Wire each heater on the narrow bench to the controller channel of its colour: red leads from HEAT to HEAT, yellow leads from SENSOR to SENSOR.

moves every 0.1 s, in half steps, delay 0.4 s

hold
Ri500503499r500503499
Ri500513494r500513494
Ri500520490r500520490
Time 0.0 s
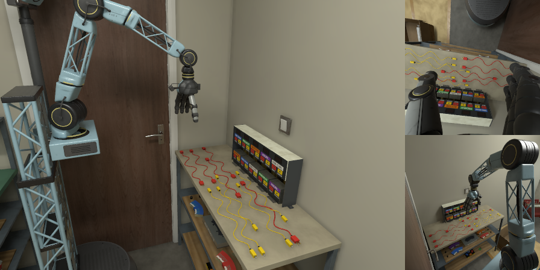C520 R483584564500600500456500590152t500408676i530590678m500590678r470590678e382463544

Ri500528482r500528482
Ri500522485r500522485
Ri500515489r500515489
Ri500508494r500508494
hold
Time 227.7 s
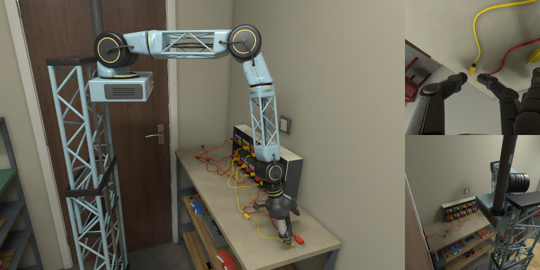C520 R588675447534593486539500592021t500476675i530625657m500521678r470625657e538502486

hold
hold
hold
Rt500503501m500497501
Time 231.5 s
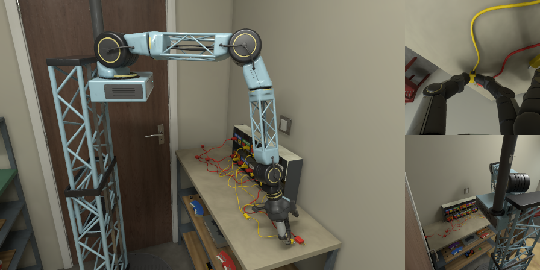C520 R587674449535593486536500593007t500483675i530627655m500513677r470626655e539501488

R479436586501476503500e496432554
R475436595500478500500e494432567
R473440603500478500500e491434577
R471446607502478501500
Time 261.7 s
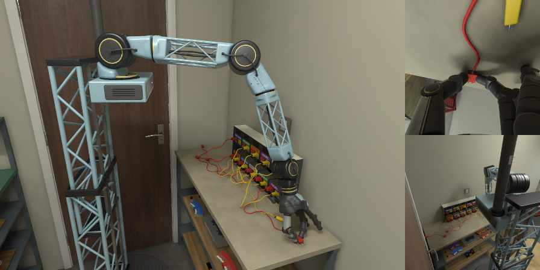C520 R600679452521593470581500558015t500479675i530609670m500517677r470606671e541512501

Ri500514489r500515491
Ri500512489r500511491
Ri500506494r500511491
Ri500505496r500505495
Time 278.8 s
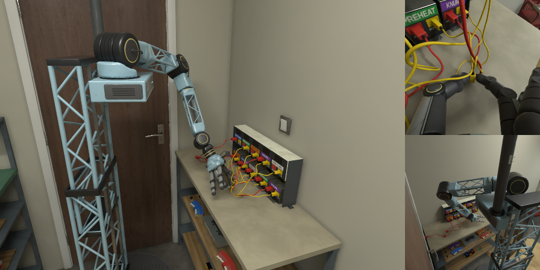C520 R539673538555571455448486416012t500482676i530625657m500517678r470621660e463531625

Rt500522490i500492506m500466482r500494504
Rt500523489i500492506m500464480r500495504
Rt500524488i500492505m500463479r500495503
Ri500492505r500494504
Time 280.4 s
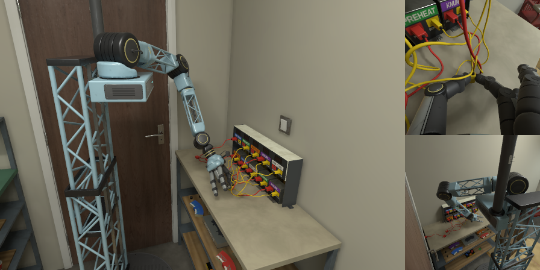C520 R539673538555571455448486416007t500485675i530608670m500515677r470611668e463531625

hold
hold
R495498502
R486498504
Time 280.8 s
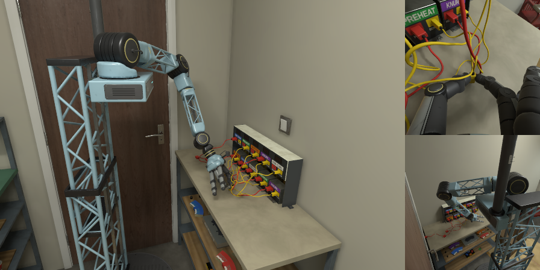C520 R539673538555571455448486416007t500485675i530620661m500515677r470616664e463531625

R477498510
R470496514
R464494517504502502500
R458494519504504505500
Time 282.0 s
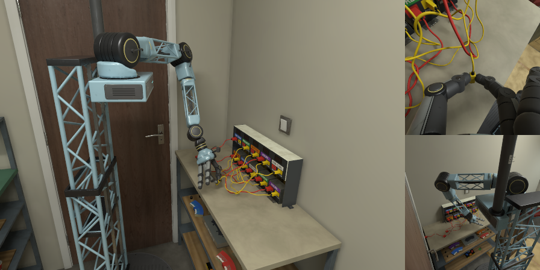C520 R520668547541582460440491421007t500485675i530621660m500515677r470617664e472509624

R486486518506504506500e513470489
R493490512e506482494
Re501494498
hold
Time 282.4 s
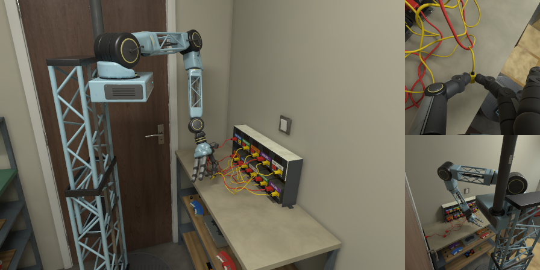C520 R514664553531588465434494425007t500485675i530621660m500515677r470617664e482495618

hold
hold
hold
R498494504502504501500
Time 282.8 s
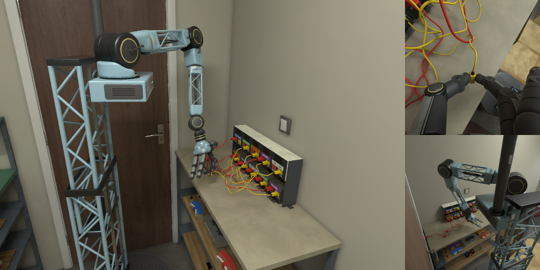C520 R513663554530589466434494425007t500485675i530621660m500515677r470617664e483493617

R496486512502508501500
R497478519502514501500
R496472525502520501500
R498466530504526502500
R500464534505532503500
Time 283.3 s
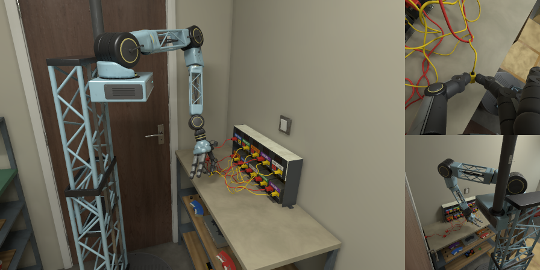C520 R513662556529589466432494427007t500485675i530621660m500515677r470617664e482491617

R504464536507538504500
R506462540508542502500
R506464540510544503500
R509466539512544504500e483474502
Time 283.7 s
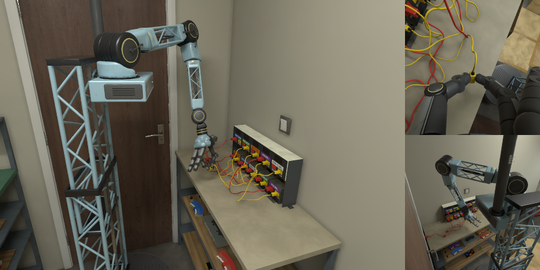C520 R512655562521591464419495441007t500485675i530621660m500515677r470617664e474484621

R513468536512542502500
R514468534513542500500
R513470536514542499500
R513472539516542499500
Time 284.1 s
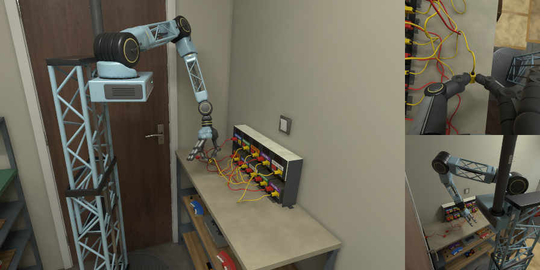C520 R513648570509593465406496466007t500485675i530621660m500515677r470617664e466481624

R519474537517542498500
R522474536517540498500
R521476538518540496500
R521478538519540494500
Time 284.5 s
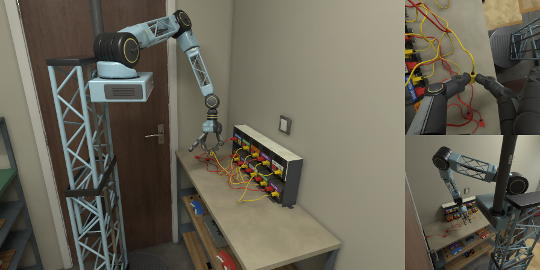C520 R515641578499597474400498498007t500485675i530621660m500515677r470617664e466474622

R523482537518540491500
R526484536519540490500
R526486536519540490500
R529488536517538489500
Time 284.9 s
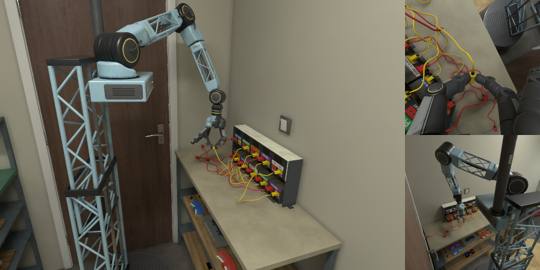C520 R520636587496599488404499529007t500485675i530621660m500515677r470617664e471467617

R529494536516536486500
R530498534517536484500
R532502530516536483500e494508508
R532504528516534483500e465526536
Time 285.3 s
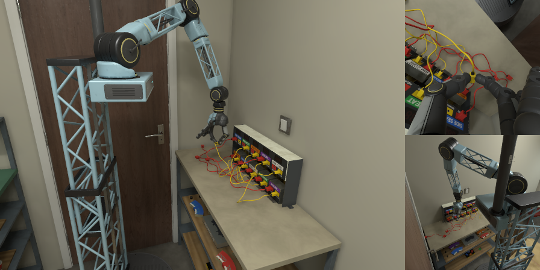C520 R526633596503600503419500559007t500485675i530621660m500515677r470617664e478459609

R532508530515534481500e448540552
R537512529514536478500e440552559
R540516523511532479500e441558555
R539516521509524482500e451556546
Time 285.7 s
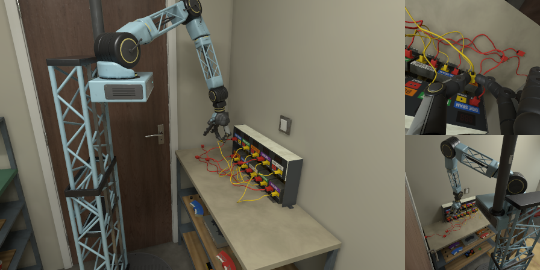C520 R532633603514598511436500577007t500485675i530621660m500515677r470617664e480458608

R532514517505516487500e464544533
R524512510502510492500e480534521
R515508506501504494500e489524512
R510504503502502496500e494514506
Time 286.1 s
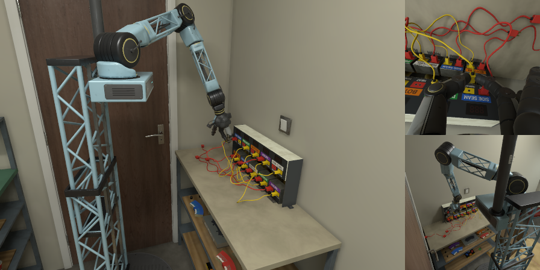C520 R541635609531594515457500590007t500485675i530621660m500515677r470617664e471467617

R504502500
R503502499
hold
hold
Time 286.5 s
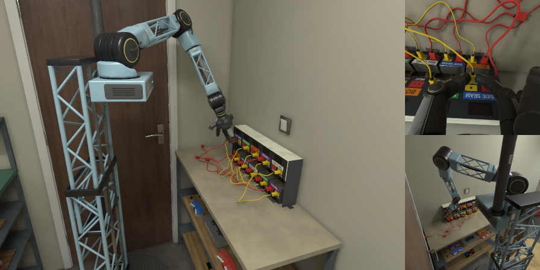C520 R546638611537592514464500593007t500485675i530621660m500515677r470617664e467474621

R510500503
R519502508
R525502509
R523500508
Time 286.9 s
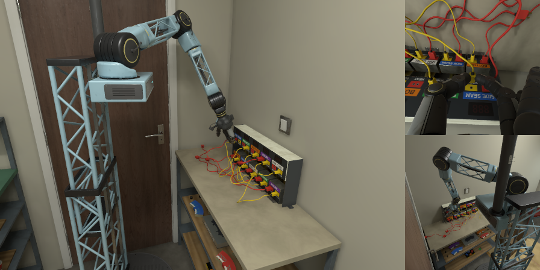C520 R546638611537592514464500593007t500485675i530621660m500515677r470617664e467475622

R521498507
R519500508
R517502507
R520500506
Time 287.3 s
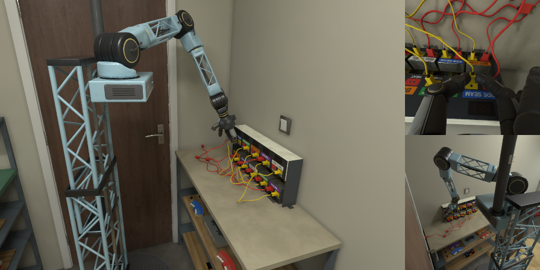C520 R551638613537592514464500593007t500485675i530621660m500515677r470617664e471474620

R523502508
R527504510
R530506511
R534506513
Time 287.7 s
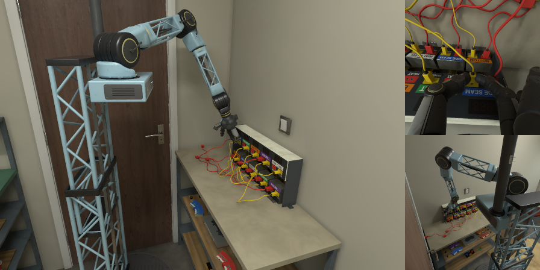C520 R553638614536592514464500593007t500485675i530621660m500515677r470617664e474474618

R523506508
R521506507501502498500i500505495
hold
Ri500505495
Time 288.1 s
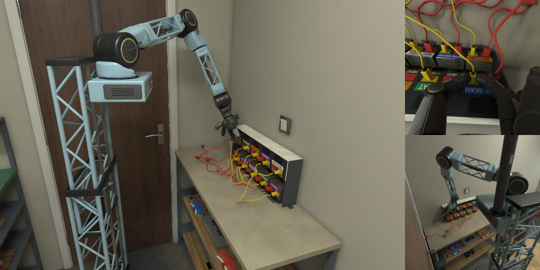C520 R555639614536592514464500593007t500485674i530621660m500515677r470617664e476474617

R519506508i500505495
R513504505
R505502503i500505495
R498502499
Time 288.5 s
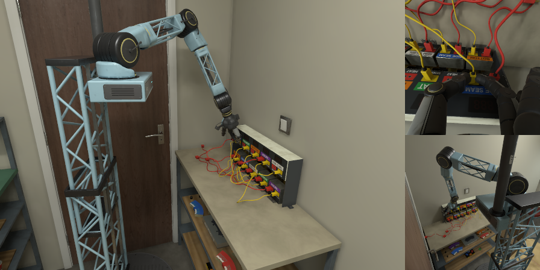C520 R555638614537592514464500593007t500485674i530623659m500515677r470617663e476474617

R495500497i500505495
R493500496
R491500495
hold
Ri500503497
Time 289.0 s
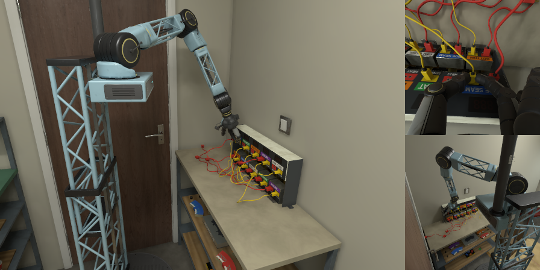C520 R555638614537592514464500593007t500485675i530624658m500515677r470617663e475474617

hold
hold
Rt500487500m500508500
Rt500488499i500502498m500506499
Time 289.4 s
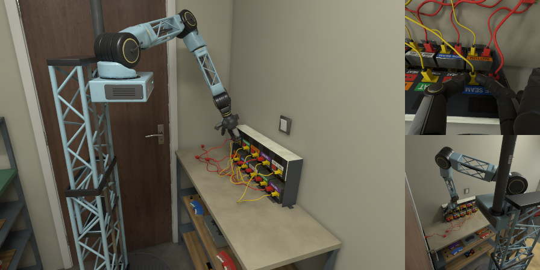C520 R554638614537592514464500593007t500485675i530625656m500515677r470617664e474474618

Rt500490498m500507499
Rt500492499m500507500
Rt500498501m500502501
Rt500501502m500500501
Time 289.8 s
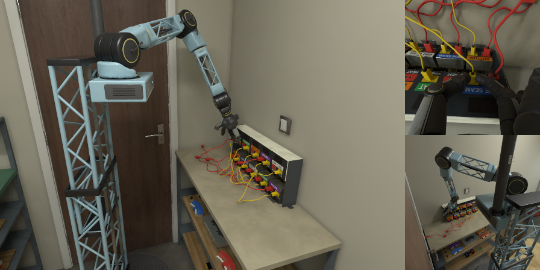C520 R554638614537592514464500593011t500482675i530626656m500516677r470617664e473474618

Rm500497502
Rm500496502
Rm500498501
hold
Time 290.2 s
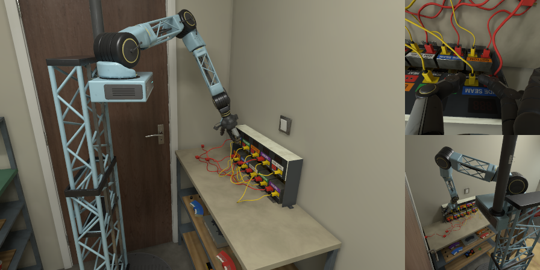C520 R553638614537592514464500593026t500473674i530626656m500522677r470617664e473474618

Rm500501499
hold
R498498499i500499500m500503500r500507494
R492490498t500498500m500505500
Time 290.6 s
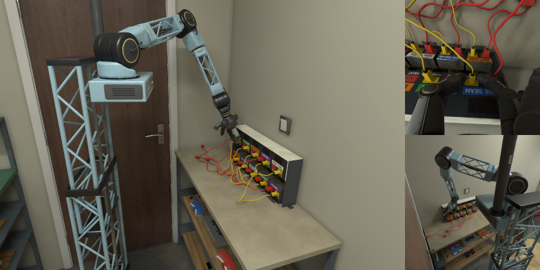C520 R553638614537592514465500593021t500475675i530626656m500520679r470617664e473474618

R484482496i500500499r500507494
R470470500504504502500i500504496
R457464504507508504500i500505496r500504496
R448466513513514505500m500501500e470458500
R442472519519522508500e474460498
R439482525523528512500i500501499r500504496
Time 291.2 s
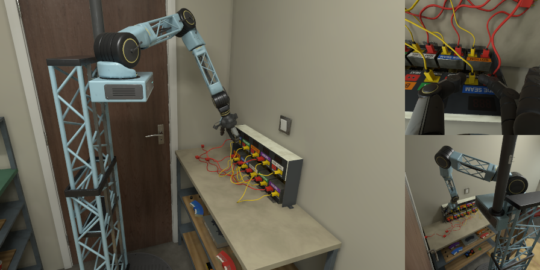C520 R551636613537592514465500594027t500474676i530620661m500524678r470622660e471470618

R439492529526532516500
R441502530528534519500
R440510532529536522500
R443518531527538526500
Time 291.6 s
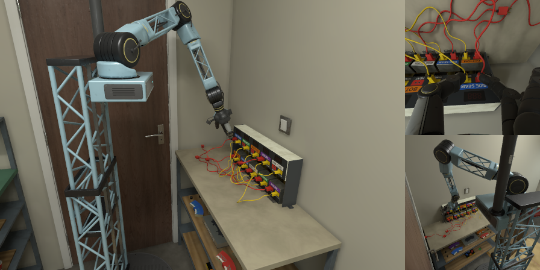C520 R539629617535592520478487597029t500473676i530625657m500525678r470621660e466461617

R446526530525538529500r500504496
R447534527524536531500e570510462
R449538527523536533500e576520459
R451540528520536535500e585526450
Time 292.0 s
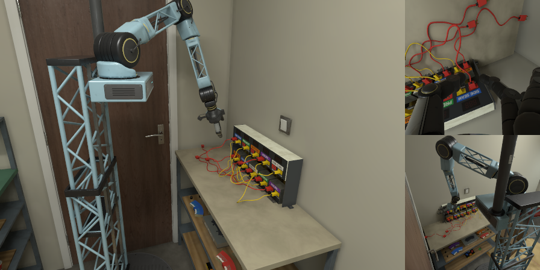C520 R526629624529591530507467594029t500473676i530625657m500525678r470622659e472457612

R455542526516536538500e590532446
R457548522513534539500e594544441
R459552521511534540500e599556433
R461556522506534540500e596564429
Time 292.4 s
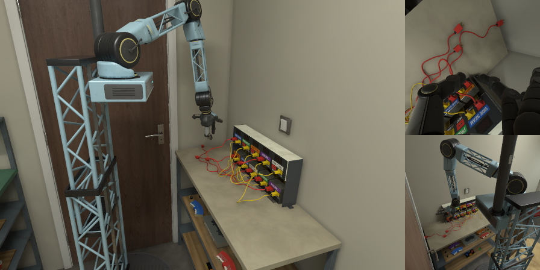C520 R514637630518590539542457580029t500473676i530625657m500525678r470622659e486461605

R465556520504534540500
R468560517502534539500
R472560515499532536500
R478556511498524529500
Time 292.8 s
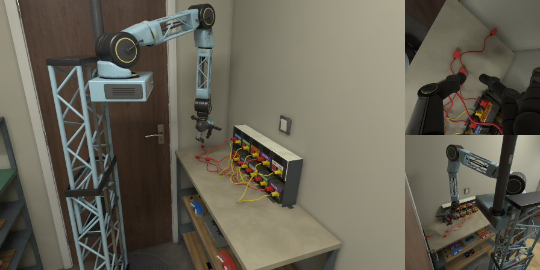C520 R504647636504590543572468561029t500473676i530625657m500525678r470622659e505472593

R485548508498518521500
R490538502497512514500
R494528499500506509500
R497520501500504504500
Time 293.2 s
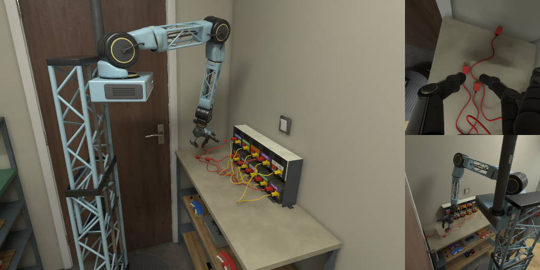C520 R497660640490590543591490541029t500473676i530625657m500525678r470622659e520489580

R500512500
R500506500
R498504499
hold
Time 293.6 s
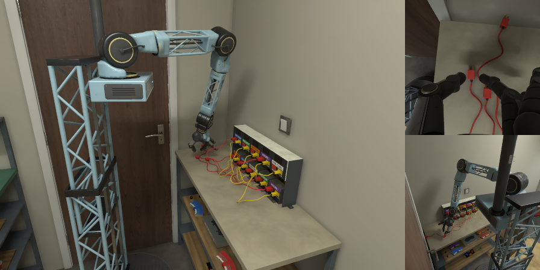C520 R495667641485589543594499534029t500473676i530625657m500525678r470622659e524497575

hold
R498508495
R497518489
R496522491
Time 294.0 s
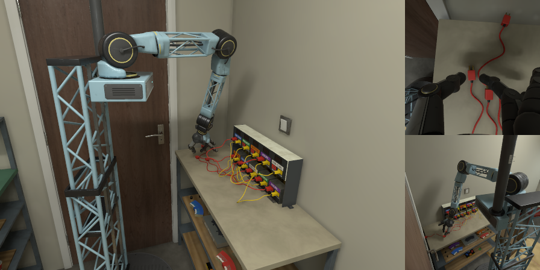C520 R495669641485589543594500533029t500473676i530625657m500525678r470622659e524499575

R498520495
R501518498
R500516500
R500510500
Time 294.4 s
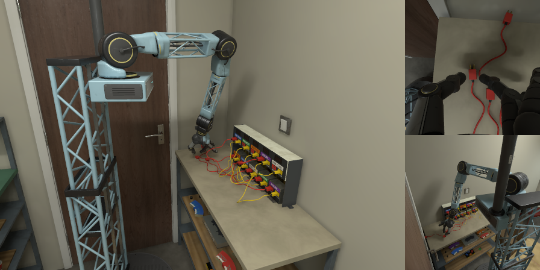C520 R494671639485589543594500533029t500473676i530625657m500525678r470622659e524502575

hold
hold
hold
R500502500
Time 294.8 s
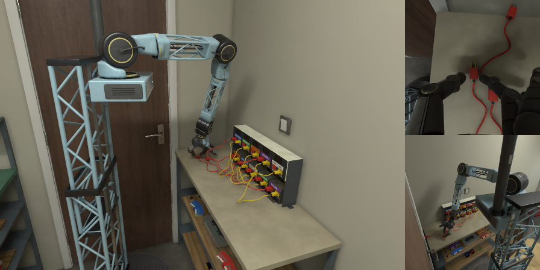C520 R494675639485589543594500533029t500473676i530625657m500525678r470622659e524505575

R500506500
R498510499
R501512498
R501512498
R498510499
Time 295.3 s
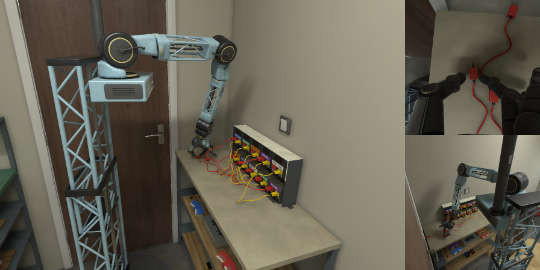C520 R494676639485589543594500533029t500473676i530625657m500525678r470622659e524506575

R498510499
R500510500
R500500500
Rt500499501
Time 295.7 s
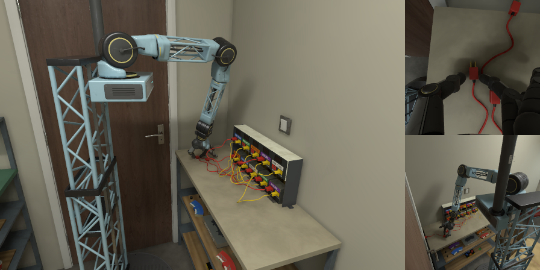C520 R494678639485589543594500533029t500473676i530625657m500525678r470622659e524508575

hold
hold
hold
hold
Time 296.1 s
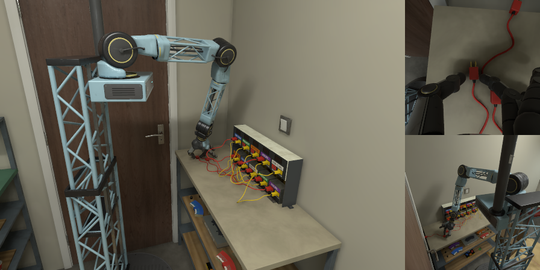C520 R495679639485589543594500533029t500473675i530625657m500525678r470622659e524508575

Rt500502500m500498500r500503497
Rt500505500m500496500
Rm500496500
Rt500505500m500495500r500503497
Rt500505500m500495500
Rt500501500m500499500
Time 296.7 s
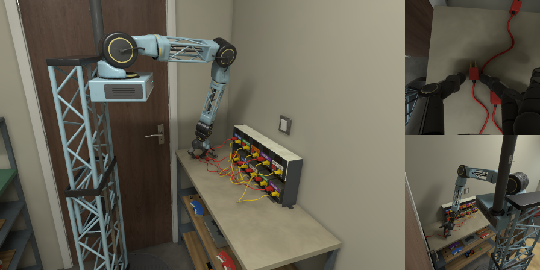C520 R494678639485589543594500533029t500473676i530625657m500525678r470622660e524508575

Rt500511496i500497503m500484494r500501499
Rt500520491i500493506m500470486r500498502
Rt500525488i500493506m500464481r500494505
Rt500522490i500492506m500469485r500492506
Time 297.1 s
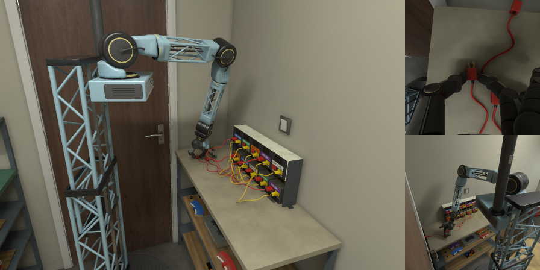C520 R494678639485589543594500533020t500477676i530625657m500520678r470621660e524508574

Rt500517494i500492506m500477490r500491506
R501502498t500511496i500492506m500485494r500492506
Ri500492505m500484494r500493505
Rt500513495i500492505m500482493r500492505
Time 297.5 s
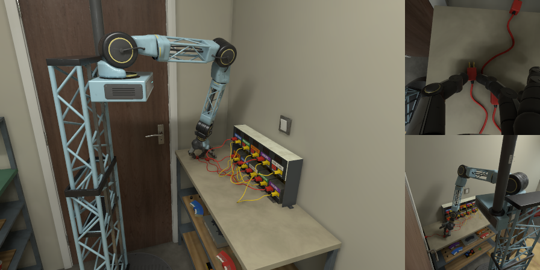C520 R494679639485589543594500533015t500479675i530620662m500518677r470618663e524509574

Rt500516494i500492505m500478491r500497502
Rt500518493i500492505m500474489r500499501
Rt500521491i500493504m500470486r500498501
Rt500522491i500511493m500469485r500508494
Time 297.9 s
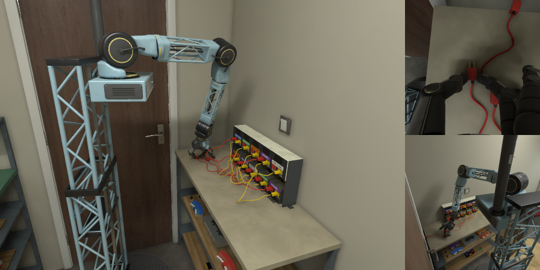C520 R495679639485589543594500533016t500479675i530609669m500518677r470610669e524508575

Ri500515490r500511491
Ri500515490r500510492
Ri500512491r500510492
Rt500521491i500512490r500510492
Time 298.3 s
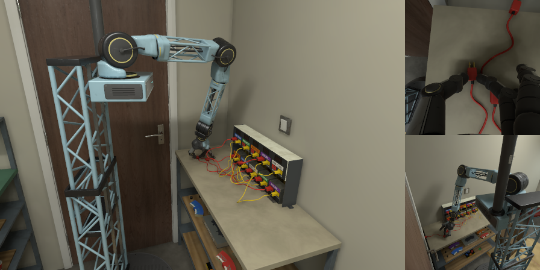C520 R495679639485589543594499533015t500480675i530601674m500518677r470608670e524508575

hold
Rr500509493
Ri500505496
hold
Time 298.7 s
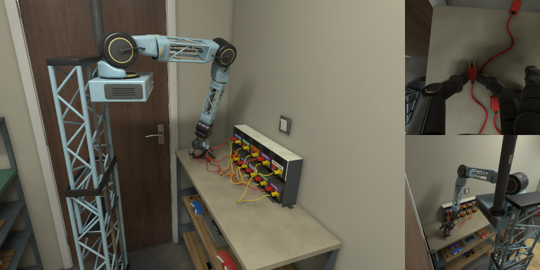C520 R495679639485589543594500533015t500480675i530619662m500518677r470614666e524508575

hold
R492496498
R488490493
R481484488
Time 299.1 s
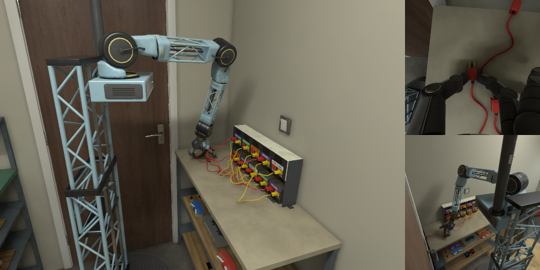C520 R495679639485589543594500533015t500480675i530625657m500518677r470623658e524509574

R475482478
R471482460500504500500
R471482444500512500500
R476486426500518500500
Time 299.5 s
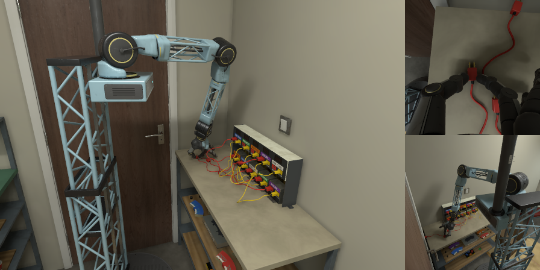C520 R493677638485589543594500533015t500480675i530627654m500518677r470624657e524506576

R484490415500524500500
R494492409500530500500e516496474
R499494407499532502500e518508466
R504498407500534500500e522514459
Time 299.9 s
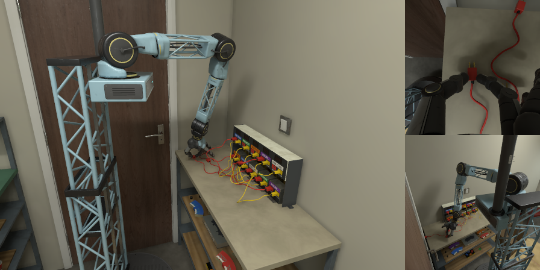C520 R488674631487589544596500529015t500480675i530627654m500518677r470624657e523502577

R510498408500536500500e525520448
R516496409500536500500e531514437
R516498409500534500500e532518435
R518500410500534500500e528522434
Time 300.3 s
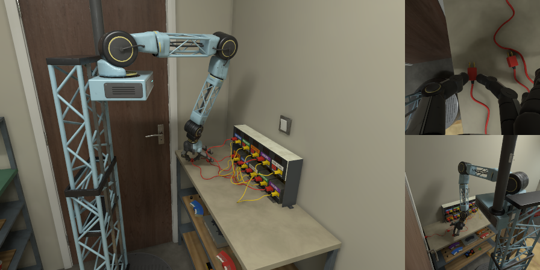C520 R486672609498589545600500505015t500480675i530627654m500518677r470624657e527502570

R522500412500536500500
R524500413500536500500
R525498414500536500500
R528498413500536500500e519514417
